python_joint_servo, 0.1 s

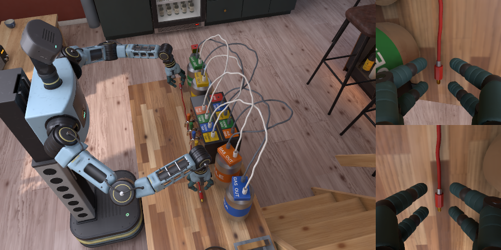R joints 48 42 -39 74 56 -98 20, 547 -339 64, 0 1 -100, 100 -7 0, 27, tips 18 -21 131, 19 22 131, -19 22 131, -19 -22 131. L joints 49 48 -48 82 59 -81 19, 580 321 65, 24 -3 -97, -97 7 -25, 28, tips 18 22 131, 19 -22 131, -19 -22 131, -19 21 131. Torso joints 696. Base. Camera 399 -929 1206, 11 63 -77, 98 -21 -3
right.servo_j([0.842, 0.725, -0.688, 1.296, 0.977, -1.716, 0.353])
right.gripper.move(0.027)
right.move_thumb(0.018, -0.021, 0.131)
right.move_index(0.019, 0.022, 0.131)
right.move_middle(-0.019, 0.022, 0.131)
right.move_ring(-0.019, -0.022, 0.131)
left.servo_j([0.858, 0.832, -0.838, 1.429, 1.028, -1.410, 0.328])
left.gripper.move(0.028)
left.move_thumb(0.018, 0.022, 0.131)
left.move_index(0.019, -0.022, 0.131)
left.move_middle(-0.019, -0.022, 0.131)
left.move_ring(-0.019, 0.021, 0.131)
torso.move(0.696)
base.move(0.000, 0.000, 0.000)

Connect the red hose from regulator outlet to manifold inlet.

right.servo_j([0.840, 0.721, -0.690, 1.284, 0.974, -1.706, 0.346])
right.gripper.move(0.019)
right.move_thumb(0.018, -0.017, 0.130)
right.move_index(0.019, 0.016, 0.130)
right.move_middle(-0.019, 0.017, 0.130)
right.move_ring(-0.019, -0.016, 0.130)
left.servo_j([0.853, 0.813, -0.847, 1.396, 1.018, -1.392, 0.318])
left.gripper.move(0.020)
left.move_thumb(0.018, 0.017, 0.130)
left.move_index(0.019, -0.017, 0.130)
left.move_middle(-0.019, -0.017, 0.130)
left.move_ring(-0.019, 0.015, 0.130)
